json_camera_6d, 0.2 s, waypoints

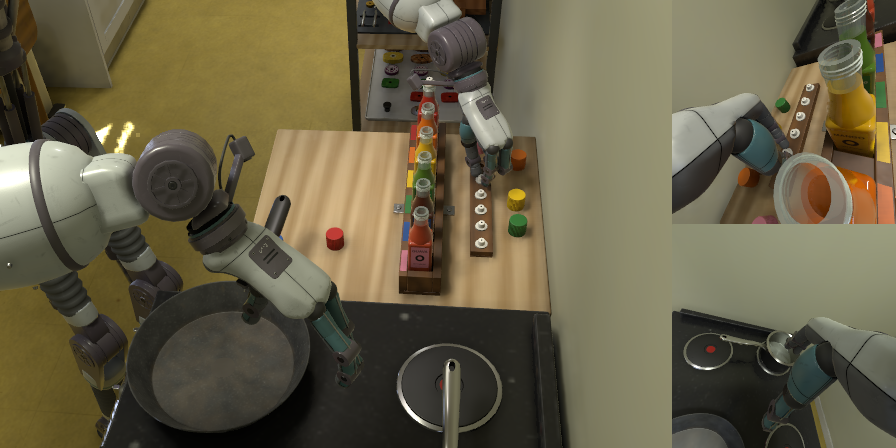R -43 133 944, 6 70 71, 83 36 -42, 119, tips 21 -14 152, 30 130 154, 6 130 155. L 282 -98 1552, 6 70 71, -56 -56 61, 1, tips 22 -42 153, 24 -72 156, 9 -54 93. Base. Camera 1084, -5 -70 -71
{"right": {"position": [-0.043, 0.133, 0.944], "rotation": [0.554, -0.613, 0.564, 0.831, 0.362, -0.423], "gripper": 0.119, "thumb": [0.021, -0.014, 0.152], "index": [0.030, 0.130, 0.154], "middle": [0.006, 0.130, 0.155]}, "left": {"position": [0.282, -0.098, 1.552], "rotation": [-0.826, 0.434, -0.360, -0.560, -0.562, 0.609], "gripper": 0.001, "thumb": [0.022, -0.042, 0.153], "index": [0.024, -0.072, 0.156], "middle": [0.009, -0.054, 0.093]}, "base": [0.000, 0.000, 0.000]}

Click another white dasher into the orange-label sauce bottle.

{"right": {"position": [-0.042, 0.133, 0.943], "rotation": [0.553, -0.613, 0.564, 0.831, 0.361, -0.423], "gripper": 0.119, "thumb": [0.021, -0.014, 0.152], "index": [0.030, 0.130, 0.154], "middle": [0.006, 0.130, 0.155]}, "left": {"position": [0.281, -0.105, 1.545], "rotation": [-0.830, 0.429, -0.355, -0.554, -0.571, 0.606], "gripper": 0.000, "thumb": [0.022, -0.044, 0.153], "index": [0.025, -0.066, 0.154], "middle": [0.009, -0.054, 0.091]}, "base": [0.000, 0.000, -0.001]}
